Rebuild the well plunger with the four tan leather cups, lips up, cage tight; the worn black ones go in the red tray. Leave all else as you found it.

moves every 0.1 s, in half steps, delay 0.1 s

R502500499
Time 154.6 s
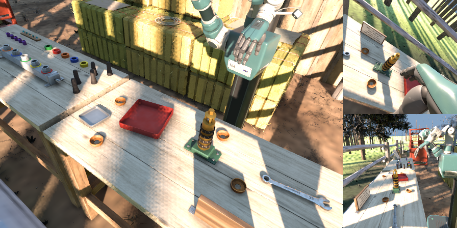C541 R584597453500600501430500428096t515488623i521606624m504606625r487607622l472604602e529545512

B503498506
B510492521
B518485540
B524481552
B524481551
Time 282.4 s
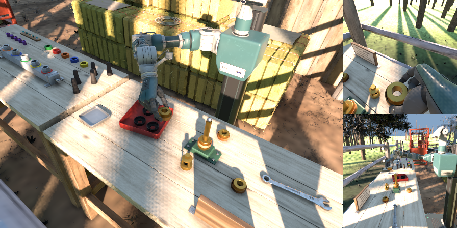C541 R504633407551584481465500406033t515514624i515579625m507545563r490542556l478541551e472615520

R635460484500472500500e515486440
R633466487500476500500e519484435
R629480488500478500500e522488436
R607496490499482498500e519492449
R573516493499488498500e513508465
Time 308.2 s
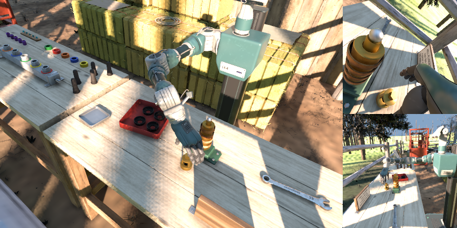C541 R525660385500600500573500432093t515494624i521602625m504602625r488603622l472601604e492623480

R502528501t500512500i500488500m500487500r500488500l500494503
R502528499t500506500i500488500m500489500r500488500l500493503
R502528501t500505500i500495500m500495500r500495500l500491502
R502528501t500501500m500500501r500496500
R502528501t500509500i500497500m500499500
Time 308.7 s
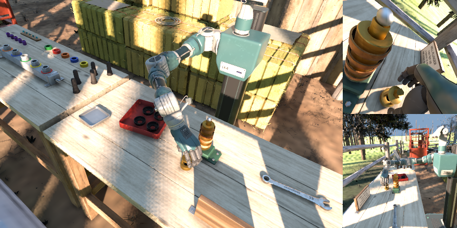C541 R526668386500600500573500432061t515509624i521586625m504586625r488586622l473587609e492626481

R502526499t500501500i500498500m500497500
R502528501t500508499i500495500m500496499
R502526501t500497500i500499500m500499500
R502526501
R502524501
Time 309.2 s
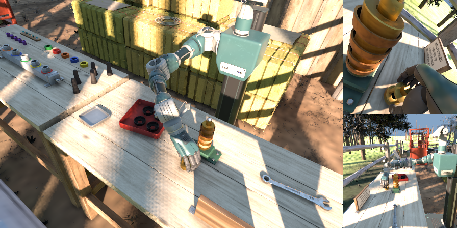C541 R525674386500600500573500432054t515514624i521582625m504583625r488584622l472586609e493630481

R504524501i500501500e504506499
R502516499t500499500
R502508499
hold
hold
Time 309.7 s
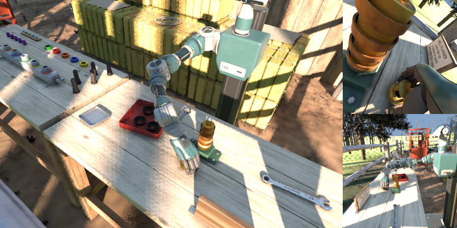C541 R525679386500600500573500432057t515511624i521583625m504583626r488584622l472586609e494632481

Rt500505500i500494500m500494500r500494500l500494500
Rt500511500i500489500m500489500r500489500l500488500
Rt500512500i500488500m500488500r500488500l500489500
Rt500503500i500499500m500499500r500494500l500496500
Rt501511498i500496499m500499499
Rt502524494i499490498m500496498
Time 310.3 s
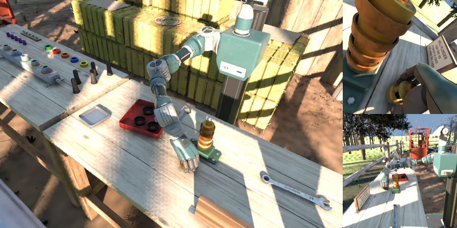C541 R526679385500600500573500432042t515517625i521575626m504575626r488572622l472574609e494632481

Rt502529491i499485496m500493497
Rt501526492m500492497
Rt502528492i499480496m501487497r500496500l500496500
hold
hold
